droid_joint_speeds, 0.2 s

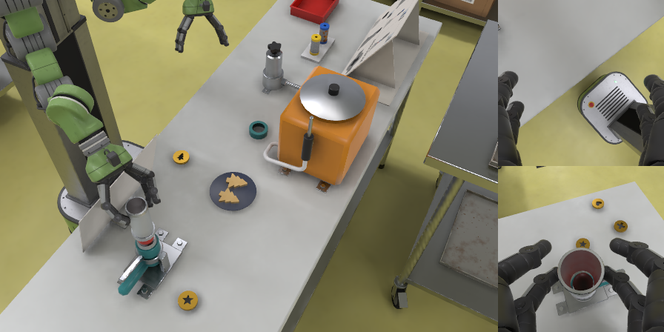R joints 34 -10 53 91 43 -106 115, 551 -463 260, 69 -27 -68, -36 -93 -1, 60, tips 18 -38 146, 18 38 146, -18 29 151, -18 -29 151. L joints 29 -43 48 119 144 158 148, 335 196 139, 27 -40 -87, -68 -73 13, 126, tips 18 74 147, 18 -74 147, -18 -74 147, -18 74 147. Torso joints 770. Base. Camera 1018 -895 1187, -26 55 -80, 90 43 0

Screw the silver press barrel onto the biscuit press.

[0.01, -0.02, -0.03, 0.01, -0.01, 0.05, -0.04, 0.52, 0.000, 0.000, 0.000, 0.000, 0.000, 0.000, 0.000, 0.000, 0.000, 0.000, 0.000, 0.000, 0.00, 0.00, 0.00, 0.00, 0.00, 0.00, 0.00, 0.00, 0.000, 0.000, 0.000, 0.000, 0.000, 0.000, 0.000, 0.000, 0.000, 0.000, 0.000, 0.000, 0.000, 0.000, 0.000, 0.00]
